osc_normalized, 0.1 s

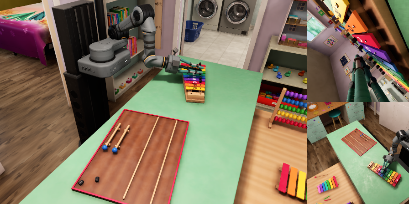R 607 188 88, 86 47 -21, -18 -11 -98, 16. Base. Camera 877 -945 665, -36 73 -58, 89 46 2

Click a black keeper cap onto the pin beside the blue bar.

[0.003, 0.008, -0.044, 0.000, 0.000, 0.000, 0.87, 0.000, 0.000, 0.000]
